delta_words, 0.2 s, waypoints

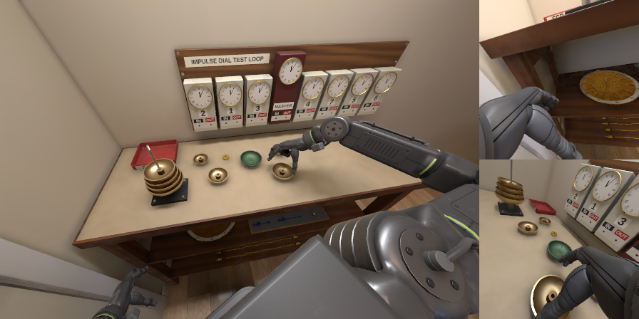R 149 407 392, -22 95 -22, -73 -1 68, 81, tips 13 -11 103, 20 88 105, 5 90 105, -8 34 55, -19 34 49. L -274 607 78, 35 90 25, 60 -1 -80, 81, tips 13 10 103, 18 -89 104, 3 -89 105, -11 -90 102, -24 -88 86. Base. Head -33 44. Camera 1313, 0 70 72, 100 0 0

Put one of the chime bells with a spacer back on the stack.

R right 11 down 6 away 2 cw 1t500500500i500501500m500500500r500500499l500500500 L right 0 B500500500
